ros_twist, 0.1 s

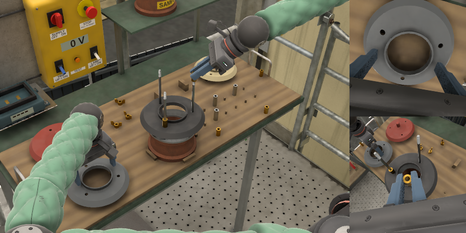R 705 37 300, 47 57 -68, 77 -63 0, 14. L 744 382 75, 0 0 -100, 0 100 0, 110. Base. Camera -57 746 1043, 58 -48 -66, -63 -78 1

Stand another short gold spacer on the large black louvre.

right_twist: {linear: {x: -0.001, y: 0.002, z: -0.139}, angular: {x: 0.00, y: 0.00, z: 0.00}}
right_gripper: {position: 0.000}
left_twist: {linear: {x: 0.000, y: 0.000, z: 0.000}, angular: {x: 0.00, y: 0.00, z: 0.00}}
left_gripper: {position: 0.110}
cmd_vel: {linear: {x: 0.000, y: 0.000}, angular: {z: 0.00}}
